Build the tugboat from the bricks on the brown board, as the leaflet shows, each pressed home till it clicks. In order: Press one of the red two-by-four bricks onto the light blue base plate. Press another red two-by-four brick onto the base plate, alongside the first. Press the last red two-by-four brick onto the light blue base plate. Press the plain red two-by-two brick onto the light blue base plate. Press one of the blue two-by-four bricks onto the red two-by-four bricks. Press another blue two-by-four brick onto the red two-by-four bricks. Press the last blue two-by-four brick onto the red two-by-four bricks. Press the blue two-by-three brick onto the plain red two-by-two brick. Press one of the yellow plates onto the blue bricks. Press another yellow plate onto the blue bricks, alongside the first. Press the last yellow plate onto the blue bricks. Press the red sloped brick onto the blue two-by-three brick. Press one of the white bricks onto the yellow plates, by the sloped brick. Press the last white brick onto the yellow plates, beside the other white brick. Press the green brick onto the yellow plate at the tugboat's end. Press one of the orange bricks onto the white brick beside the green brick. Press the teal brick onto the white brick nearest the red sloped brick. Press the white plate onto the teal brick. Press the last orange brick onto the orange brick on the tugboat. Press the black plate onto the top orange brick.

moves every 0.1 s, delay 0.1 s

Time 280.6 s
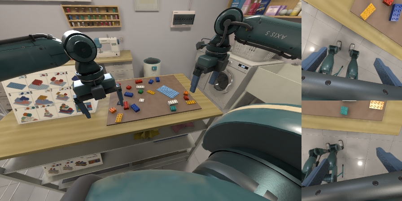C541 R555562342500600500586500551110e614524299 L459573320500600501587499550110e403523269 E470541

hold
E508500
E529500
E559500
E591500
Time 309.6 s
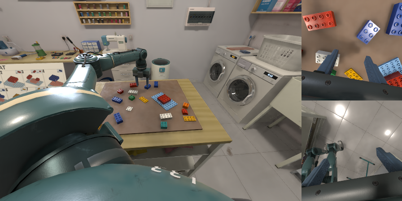C541 R620563206500600500571500429110e592524138 L484604412501600499599499488061e440544351 E545541

L470501528501481501500e512500504
L470501528501482500500e516502506
L473502525500485500500
L478501522501488500500
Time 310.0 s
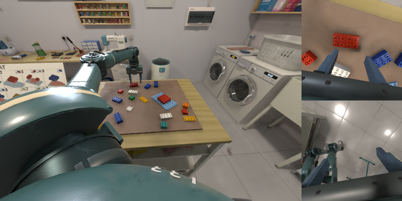C541 R620562207500600500571500429110e593524139 L471604424500600500599500514061e447544353 E545541

L487500513501493501500
hold
hold
L500500500500500500500
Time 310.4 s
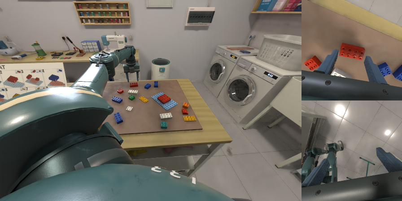C541 R620562206500600500571500429110e592524139 L468604427500600500598500520061e452545354 E545541

hold
hold
hold
hold
L501506499
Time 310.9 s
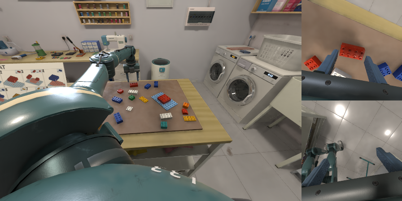C541 R620562206500600500571500429110e592524139 L468604427500600500598500521061e452545354 E545541

L502512498500501500500
L501513498
L500510499
L500507500
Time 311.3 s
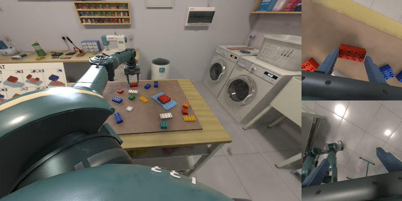C541 R620562206500600500571500429110e592524139 L468609427500600500598500520061e451547354 E545541

L501504500
hold
hold
L499500500500500500460
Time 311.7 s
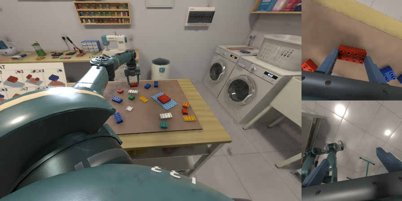C541 R620562206500600500571500429110e592524139 L469610427500600500598500520061e451547354 E545541

L500500500500500500460
L500500500500500500460
L500500500500500500490
L500500500500500500490
L500500500500500500490
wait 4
L501487499500499500500
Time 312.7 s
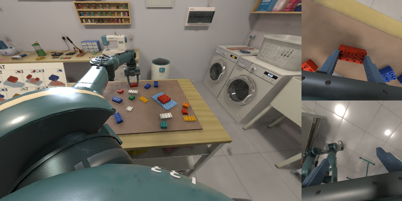C541 R620562206500600500571500429110e592524139 L468610427500600500598500520056e451547354 E545541

L505475496500497500500
L516472486500495500500
L528478475500494500500
L536487468500493500500e479491494
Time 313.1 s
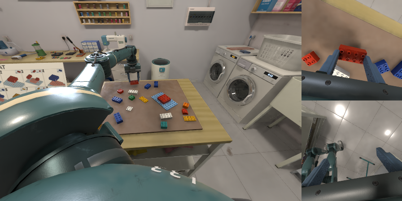C541 R620562206500600500571500429110e592524139 L473600423500600500597500525056e443543352 E545541

L540495465499493500500e487495496
L541499464499493500500e493497497
L541500464499493500500
L541499464499493499500
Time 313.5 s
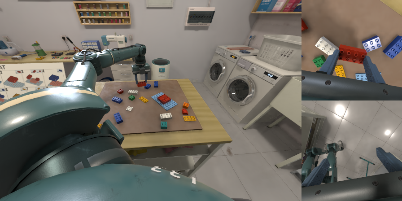C541 R620562206500600500571500429110e592524139 L490598408499600501594500535056e440541351 E545541

L541500464500493499500
L541500464500493500500
L541499465500493500500e515497504
L541498465500493500500e517495504
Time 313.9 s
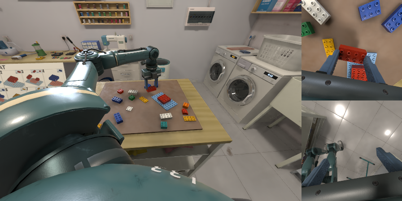C541 R620562206500600500571500429110e593524139 L507598392500600500590500544056e444541352 E545541

L541498465500493500500
L540499465499493500500
L538501467499493500500
L530506474500494500500
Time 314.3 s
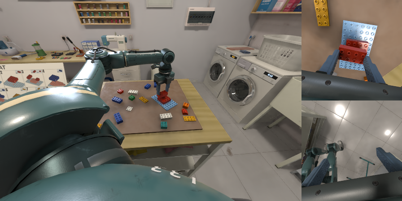C541 R620563206500600500571500429110e592524139 L524597376500600500585500553056e454541354 E545541

L519511483500496499500
L509509492500498499500
hold
hold
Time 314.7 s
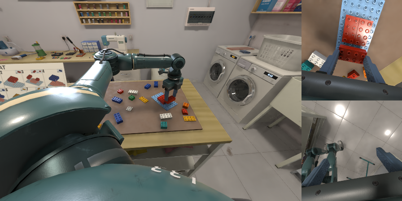C541 R620563206500600500571500429110e592524139 L532601370500600500582500558056e458542354 E545541

hold
L499505501
L499510501499500499500
L499512501e499501499
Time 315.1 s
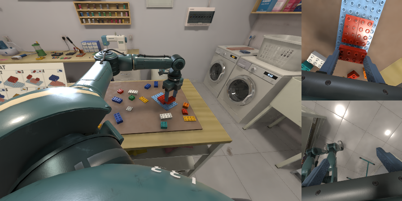C541 R620563206500600500571500429110e592524139 L531603370501600500582500558056e457543354 E545541

L499511502
L499508501
L499507500
L500505500
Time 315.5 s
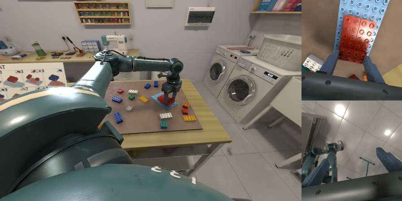C541 R620562206500600500571500429110e592524139 L531606371501600499582500558056e457543354 E545541

L500505501
hold
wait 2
L500507500
L500512500
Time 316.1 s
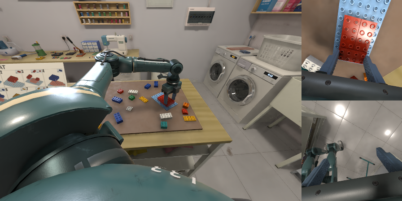C541 R620562207500600500571500429110e593524139 L531607371501600499582500558056e457544355 E545541

L500516500
L500518500
L499517500
L499516500
